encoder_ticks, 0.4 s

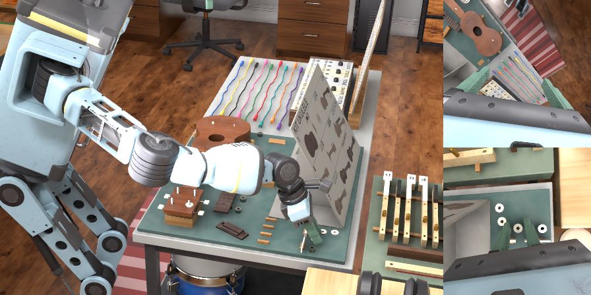R joints 94 42 -86 67 -115 52 35, 685 -356 827, 47 -1 -88, -4 -100 0, 28. L joints 151 58 -90 114 123 -110 87, 366 282 1210, 0 0 -100, -42 91 0, 110. Torso joints 438. Base. Camera 494 -1782 1878, -3 87 -49, 100 4 1
3116,2530,1070,2812,735,2642,2441,28,3766,2713,1027,3350,3447,793,3040,110,438,0,0,2048

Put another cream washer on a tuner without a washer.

3115,2531,1070,2813,734,2641,2442,0,3766,2713,1027,3350,3447,793,3040,110,438,0,0,2048
